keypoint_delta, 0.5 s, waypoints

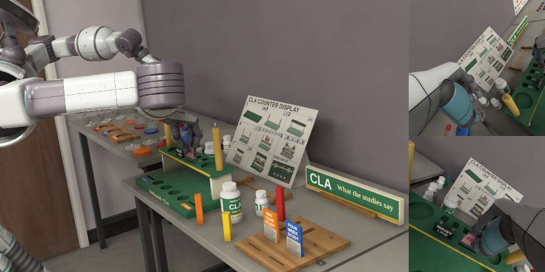R -113 560 1715, 11 99 6, 85 -12 52, 0, tips 22 47 153, 34 66 155, 9 67 154. L -206 413 1991, 0 100 0, -100 0 -3, 26, tips 22 -35 153, 34 -81 155, 9 -81 154. Base. Camera 744, -3 29 96, 99 10 0

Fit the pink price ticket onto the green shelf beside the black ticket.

R501509500498499501498500501t502512496i499494498m500495498 L500499500504500500495500500t500500500m500500500 B500500500
